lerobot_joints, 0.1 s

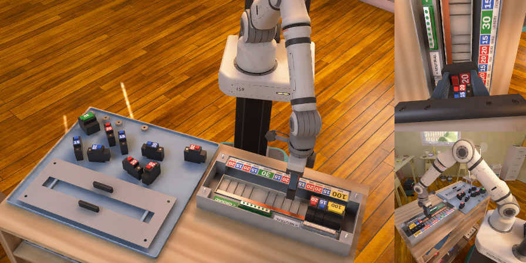R joints -17 40 97 0 44 117, 600 167 942, -1 -1 -100, -99 16 0, 39. Torso joints 556. Base. Camera 1563 72 2003, -72 -14 -68, -18 98 -2
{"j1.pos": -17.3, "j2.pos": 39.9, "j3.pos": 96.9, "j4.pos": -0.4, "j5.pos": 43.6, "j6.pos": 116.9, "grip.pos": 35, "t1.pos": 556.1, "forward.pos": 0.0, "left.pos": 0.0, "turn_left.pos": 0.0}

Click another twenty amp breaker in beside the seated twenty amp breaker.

{"j1.pos": -19.8, "j2.pos": 44.4, "j3.pos": 92.6, "j4.pos": -0.2, "j5.pos": 43.2, "j6.pos": 122.7, "grip.pos": 27, "t1.pos": 556.1, "forward.pos": 0.0, "left.pos": 0.0, "turn_left.pos": 0.0}
